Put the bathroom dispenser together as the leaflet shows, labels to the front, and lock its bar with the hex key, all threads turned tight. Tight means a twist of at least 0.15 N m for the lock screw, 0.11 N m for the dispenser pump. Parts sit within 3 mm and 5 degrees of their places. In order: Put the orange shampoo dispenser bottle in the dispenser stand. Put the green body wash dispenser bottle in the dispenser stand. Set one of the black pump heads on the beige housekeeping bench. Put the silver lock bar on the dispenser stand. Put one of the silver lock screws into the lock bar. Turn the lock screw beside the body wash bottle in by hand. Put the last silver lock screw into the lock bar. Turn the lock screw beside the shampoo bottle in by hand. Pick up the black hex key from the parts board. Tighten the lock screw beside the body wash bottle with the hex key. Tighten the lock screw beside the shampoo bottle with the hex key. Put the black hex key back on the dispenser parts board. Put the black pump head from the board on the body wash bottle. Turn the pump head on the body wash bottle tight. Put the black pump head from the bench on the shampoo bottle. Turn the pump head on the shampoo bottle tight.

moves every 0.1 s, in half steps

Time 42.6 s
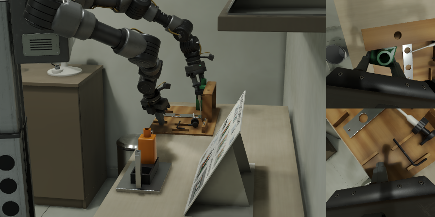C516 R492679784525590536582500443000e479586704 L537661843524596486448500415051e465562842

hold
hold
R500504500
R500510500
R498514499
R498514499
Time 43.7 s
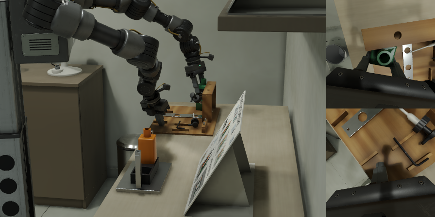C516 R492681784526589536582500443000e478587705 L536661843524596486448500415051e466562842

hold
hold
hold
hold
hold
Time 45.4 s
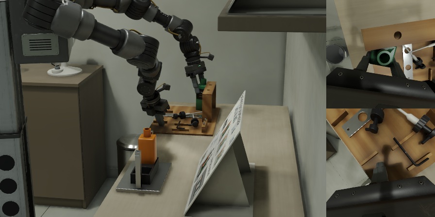C516 R492681784526589536582500443000e478587705 L536661843524596486448500414051e465562842

L495498496
L493498495
R501524498 L492498493e491500514
R501522498 L493498491
L491500488
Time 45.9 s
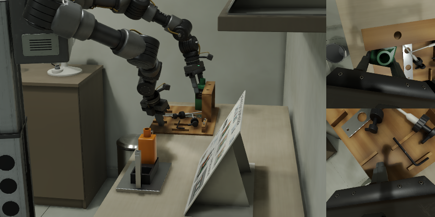C516 R492681785526590536582500443000e478587705 L535661844524596486449500414051e464562843

L490498486
L488498485
L487500483
L488500481
L486500478
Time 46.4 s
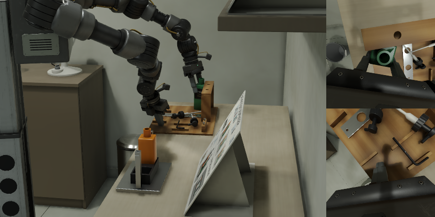C516 R492681785525590536582500443000e478587705 L534661845525596487451501413051e463561846

L486500478
R505522498500500500500 L485502476
L485502476
R507520498 L484502473
L484504473
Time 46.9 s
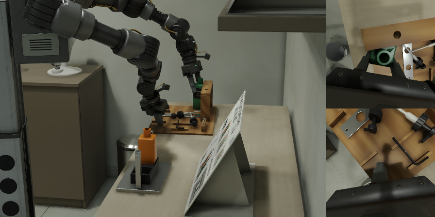C516 R491681784524590536582500443000e479587704 L532660845525596487451501413051e461560848

L484504473
R500500500500500500510 L504498501500500500500
R501500498500500500505
hold
hold
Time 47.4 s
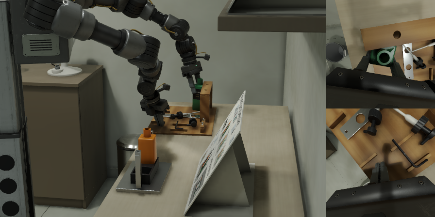C516 R492681784524590535582500443000e479587704 L532661843525596486450501413051e461561848

L498498499
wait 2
R498502499
R498504499
R498506499
hold
R498508499
R498510499
R498512499
R500500500500500500500 L500500500
hold
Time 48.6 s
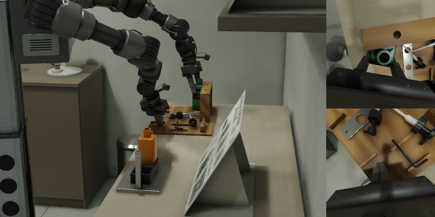C516 R491681784525590536582500443000e479587704 L532661844525596487450501413051e461561848

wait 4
R498502499
R498506499
R498508499
R498512499
L499500502500504500500
L499500502500510500500
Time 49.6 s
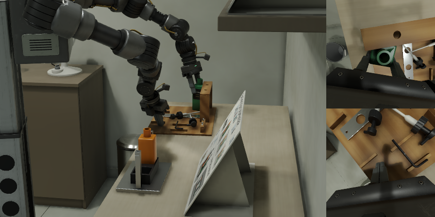C516 R491681784525590536582500443000e479587704 L532661844525596487450501413051e461561848

L499500504500514500500
L499500504500518500500
L498500506500520500500
L498500506500522500500
L498500506502520501500
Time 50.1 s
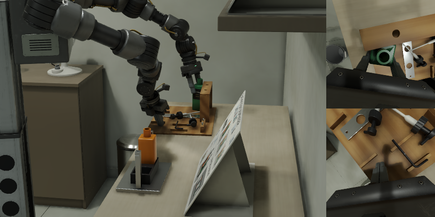C516 R491681784525590536582500443000e479587704 L532661844524596485445500416052e461561847

L498500506502518501500
hold
L498500506500516500500
L498500506500516500500
L498500506500516500500
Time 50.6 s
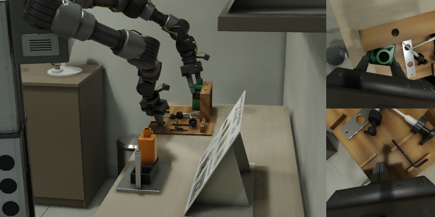C516 R491681784525590536582500443000e479587704 L532661844523596484442500418052e462561847

L498500506500516500500
L498500506500516500500
L498500506500516500500
L498500506502516501500
L497500508502518501500
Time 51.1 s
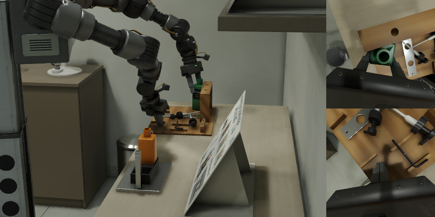C516 R491681784525590536582500443000e479587704 L532661844523596483440500420052e462561846

L497500508501518498500
L497500508501518498500
L497500508500520500500
hold
hold
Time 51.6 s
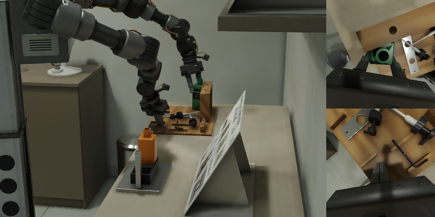C516 R491681784525590536582500443000e479587704 L532661844521596482434501424053e463561846

hold
R498514499 L497500508
R498518499 L499500510
L498500512
L497500514
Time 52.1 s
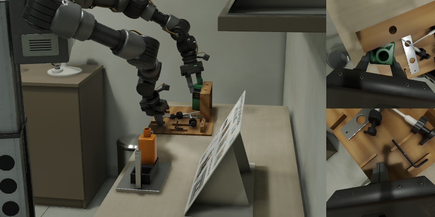C516 R491681784525589537582500443000e478588704 L532661845521596482433501425053e463561845

hold
L498500516
L498500516500512500500
L498500516500516500500
L499500515500518500500
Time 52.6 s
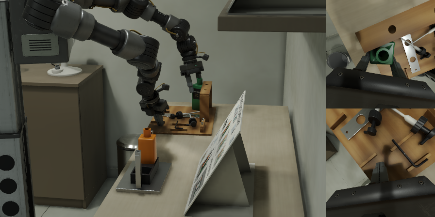C516 R491681784525589537582500443000e478588704 L531661845521596481431500428054e463562845

L499500515500520500500
L499500515500520500500e503510492
L498500516500522500500e503510491
L498500516500520500500e505508491
L501500515500520500500e504504489
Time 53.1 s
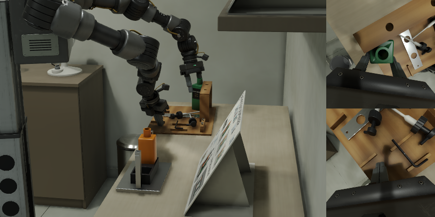C516 R491681785525589537582500443000e478588704 L531661846519596479424500435055e464563844

R500518494 Le505500491
hold
L500500513
hold
hold
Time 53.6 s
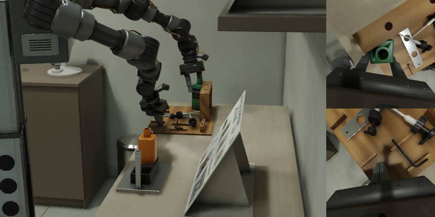C516 R491681785525589537582501443000e478588704 L531661847518596478422500437055e464563843

L501500509500506500510
L500500506500504500506
L501500504500498500500
L500498500500492500500
L501498498500488500500
L503500497500486500500
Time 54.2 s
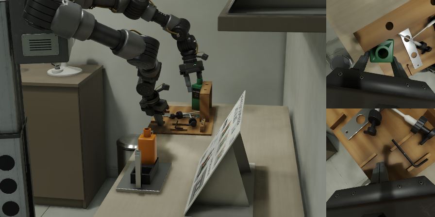C516 R491681785525589537582500443000e479588704 L531661847519596480426501433061e463562845

L506502496499484502500
L503502497499482502500
L503502497500480500500
L503502499500482500500
L503502499500486500500
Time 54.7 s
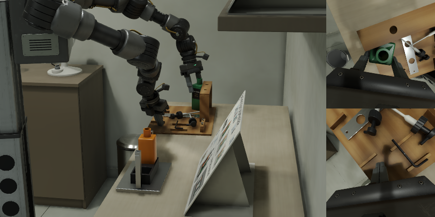C516 R491681785525589537582500443000e478588704 L531661846522596483437501422061e462562847

L504502499499488502500
hold
L503502499
hold
hold
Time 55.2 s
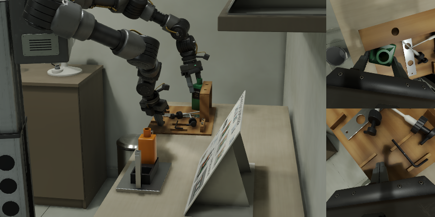C516 R491681785525589537582500443000e478588704 L531661845522596484441500419061e462562847

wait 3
L504504501
hold
L504504499
hold
L502502501
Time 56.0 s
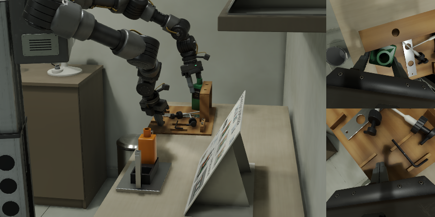C516 R491681785525589537582500443000e478588704 L532661845522596484441500419061e462562846

hold
L502502501500500500460
R500520494 L502502501500500500460
R500522494 L502502501500500500460
L502502501500500500460
R500524494 L502502501500500500490
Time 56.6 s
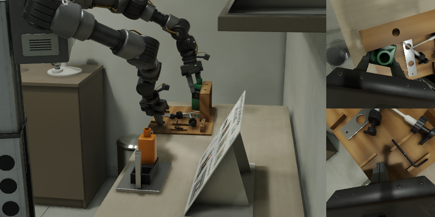C516 R491681785525589537582500443000e478588704 L532661845522596484441500419051e462562846

R500526494 L502502501500500500490
R501526492 L501502503500500500490
L502502505500502500500
R500526487 L503502510500504500500
R501526485 L504502514500506500500
R500526483 L504502518
R500526481 L505502521500508500500
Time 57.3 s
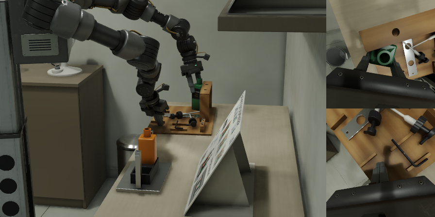C516 R491681784526589539582501443000e479588703 L532661846522596483440500420051e463563845

L506502525500510500500
R499526485 L506502525502512501500
L506502525503514499500
R500526487 L503500527503516499500
L503500527503516499500
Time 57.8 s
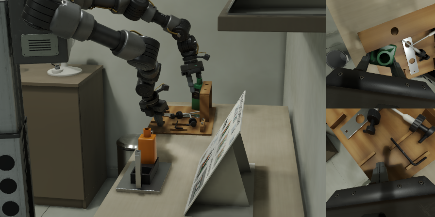C516 R491681783526589538582501443000e479588703 L532661846521596481434499425052e464563844

L503500527503518499500
L504500525502518501500
L504500525503520499500
L502500526503520499500
L502500526503518499500
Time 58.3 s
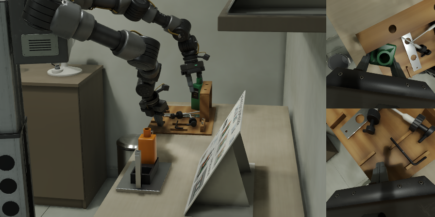C516 R491681783526589539582501443000e479588703 L532661847519596479427499431051e464564842

L502500526503518499500
L502500526503520499500
L503500527503520499500
L503500527503518499500
L504500525503516499500
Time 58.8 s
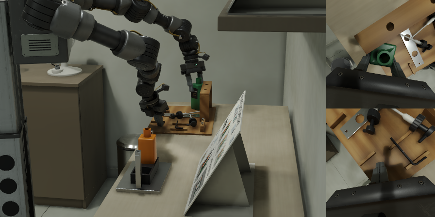C516 R491681783526589539582501443000e479588703 L532661848517596477421499439051e466565840

hold
hold
L503500522
hold
hold
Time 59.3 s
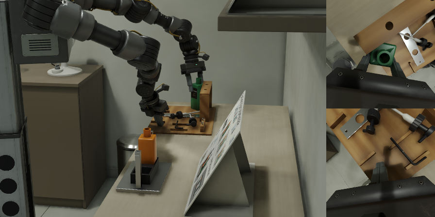C516 R491681783526589538582501443000e479588703 L532661848516596477419499441051e466565840

L501500515500502500510
L501500509500498500500
L502500501
R500526489 L501500492
L500490494
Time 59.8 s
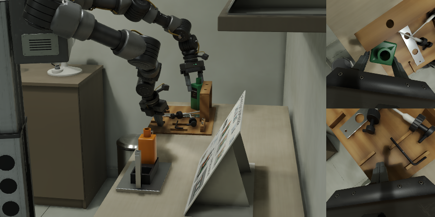C516 R491681783526589538582500443000e479588703 L531660848516596477420499440061e465564841

R500526487 L499476504
L495450513
L491426520
R500526487 L487414519502492501500
R500526489 L485420514501482503500
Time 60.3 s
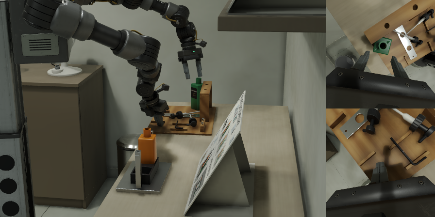C516 R491681783526589538582501443000e479588702 L528644852517596479422500437061e461551849

L490446505503462503500e468460537
L494478494504444506500e474486527
L500506483507428505500
L500522475508416503500
L504524472508410496500
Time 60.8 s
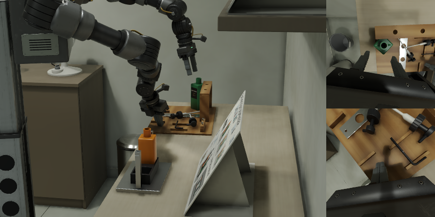C516 R491681783526589538582500443000e479588702 L527641848523597495469503405061e455547856

L500528470505408491500
L501530473505408487500
L501530473502410484500
L503528473500420481500
L502524477500430481500
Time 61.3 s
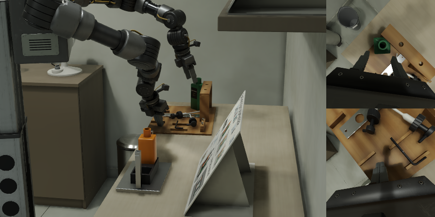C516 R491681783526589538582500443000e479588703 L526648842531593519543503410061e456556855

L501516485501450485500
L501510490499468491500
L503506497499484496500
hold
hold
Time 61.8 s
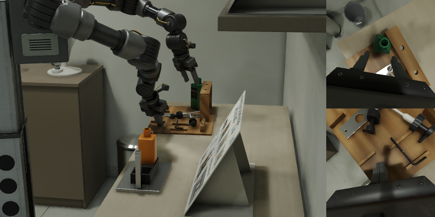C516 R491681783526589538582500443000e479588703 L526649840532591525561500421061e458559852

L502504501
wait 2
L504506501
L506512502
L509522503
L514532507499498502500e512512485
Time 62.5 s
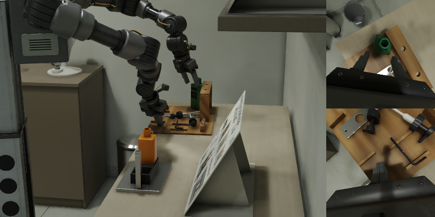C516 R491681783526589538582500443000e479588703 L527652840532591525561500421061e458560852

L518542510
L519546511
L517548512
L517546512
L515540512
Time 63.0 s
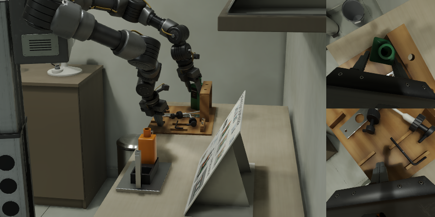C516 R491681783526589538582500443000e479588702 L531663843531592525562500422061e461566847

L512532508
L509518503
L505512504
hold
hold
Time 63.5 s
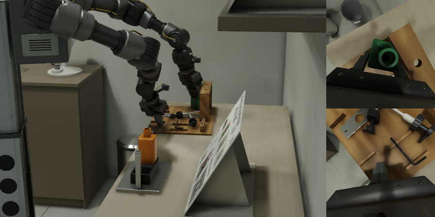C516 R491681783526589538582500443000e479588702 L532667844531592525562500421061e462570844

hold
L503502499502500501460
L503502499502500501460
L503502499500500500460
L504502501500500500460
L504502501500500500490
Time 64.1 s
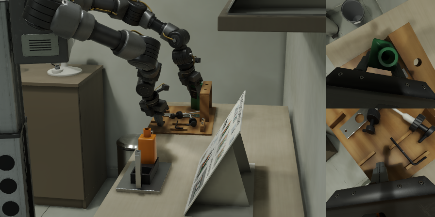C516 R491681783526589538582500443000e479588702 L532667844531591526562501421051e462570844

L504502501500500500490
L504502501500500500490
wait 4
L506502506500502500500
L506502513500504500500
L509502518500506500500
L509502524500508500500
L508502526500512500500
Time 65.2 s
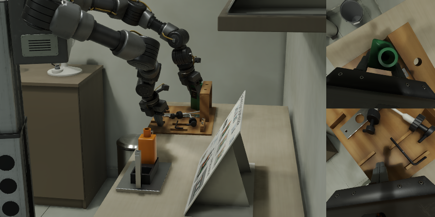C516 R491681783526589538582501443000e479588703 L532667844532592524559501419052e461570845

L508502526500516500500
L508502526500518500500
L505502527500518500500
L505502527500520500500
L503502527498520499500
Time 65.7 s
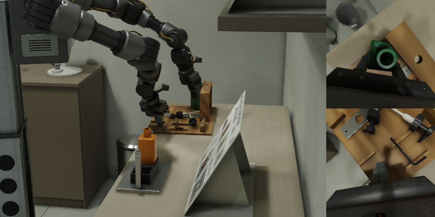C516 R491681784526589539582501443000e479588703 L532667845534592521549501413053e460569847

L503502529498520499500
L501502528498520499500
L502502524499522497500
L504502525499518497500
L504502525499518497500
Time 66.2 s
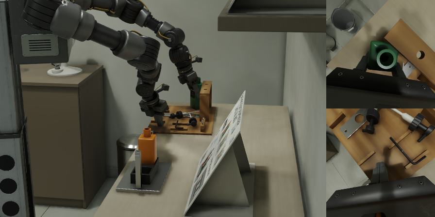C516 R491681784526589538582501443000e479588703 L531667847537592515536501407053e458568850

L504502525499518497500
L504502525498518499500
L505502523498518499500
hold
hold
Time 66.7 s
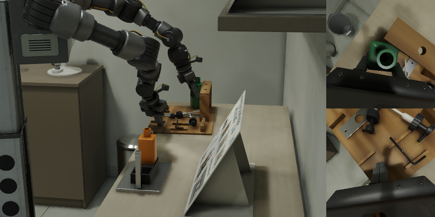C516 R491681784526589538582501443000e479588703 L531667848538592511525501403053e456567852

hold
L505502521498508499500
L505502521498514499500
L505502523498518499500
L505502523498520499500
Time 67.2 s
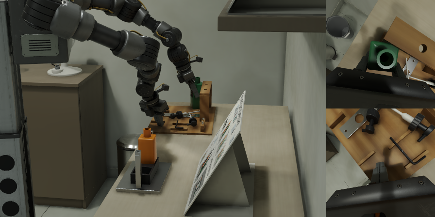C516 R491681784526589538582501443000e479588703 L531667849539592508516501401053e455567853

L505502523498520499500
L505502523498518499500
L505502521498518499500
L505502521498520499500
L504502520498520499500
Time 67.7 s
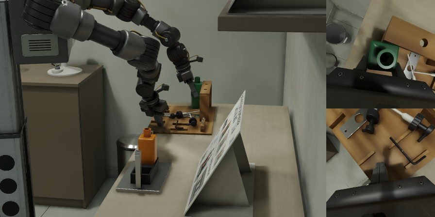C516 R491681784526589538582501443000e479588703 L531667850540592501501501400052e454566855

L504502518500518500500
L505502517500516500500
L503502516500518500500
L503502516500522500500
L504502514500522500500
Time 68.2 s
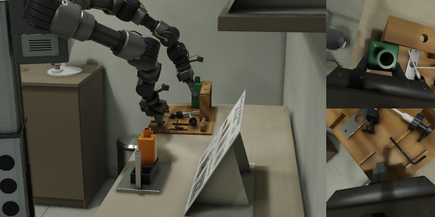C516 R491681784526589538582501443000e479588703 L531667851540592496487501401052e453566855

L501502509
L498502506
L495502502500506500500
L494502500
hold
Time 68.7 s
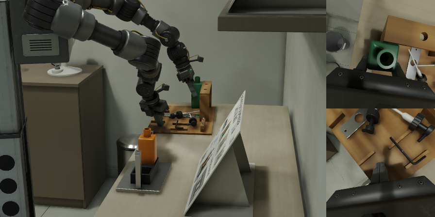C516 R491681784525589538582501443000e479588702 L531667851540592494484501401052e453566856

hold
L495502507500508500500
L499502515500512500500
L501502522500514500500
L504502518498512499500
L506502513499512502500
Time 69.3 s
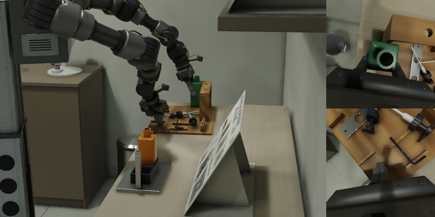C516 R491681784526589538582500443000e479588703 L531666855540591491476501403052e453566856

L504502506499512502500
L504502501500510500500
L502504501500506500500
L496502499
L494502494500498500500
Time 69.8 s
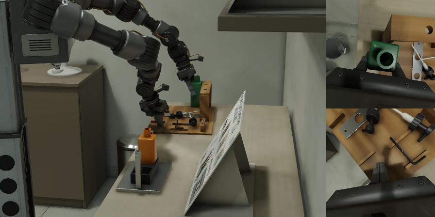C516 R491681784526589538582500443000e479588703 L531666855539591488469500405052e453566855

L490502492500496500500
L490502492500494500500e495488509
L489502494e495488509
L492502493499496502500e494494506
Le497500503
